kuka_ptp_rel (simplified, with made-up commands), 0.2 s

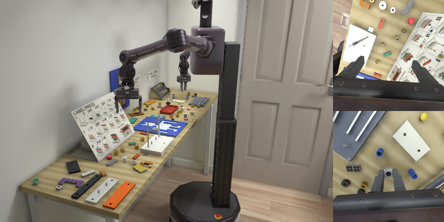R joints 63 110 -114 96 -40 4 -41, 160 -600 82, 0 0 -100, 89 45 0, 19. L joints 117 60 -133 97 -69 10 33, 473 373 232, 0 0 -100, 100 0 0, 110. Torso joints 901. Base. Camera 224 1854 766, 3 -94 -34, -100 -3 1

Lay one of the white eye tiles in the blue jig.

R: PTP_REL {A1 0.30, A2 1.41, A3 2.62, A4 8.29, A5 -2.73, A6 -5.33, A7 7.82}
R: GRIP(11.3)
L: PTP_REL {A1 -0.12, A2 -0.23, A3 0.04, A4 -0.19, A5 0.04, A6 0.10, A7 0.04}
